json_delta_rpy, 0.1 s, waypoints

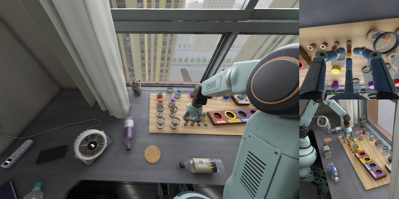R 419 -47 104, 0 0 -100, 59 81 0, 25, tips 0 -21 146, 18 10 146, -18 10 146. Base. Camera 55 212 691, 67 1 -74, 2 -100 0

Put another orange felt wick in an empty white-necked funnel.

{"arm": {"position": {"x": 0.0, "y": 0.0, "z": -9.0}, "rotation": {"roll": 0.0, "pitch": -0.1, "yaw": 0.4}, "thumb": {"thumb_x": 0.0, "thumb_y": 0.1, "thumb_z": -0.8}, "index": {"index_x": 0.6, "index_y": 0.0, "index_z": -0.5}, "middle": {"middle_x": -0.4, "middle_y": 0.5, "middle_z": -0.5}}, "base": {"forward": 0.0, "left": 0.3, "turn_left": 0.0}}
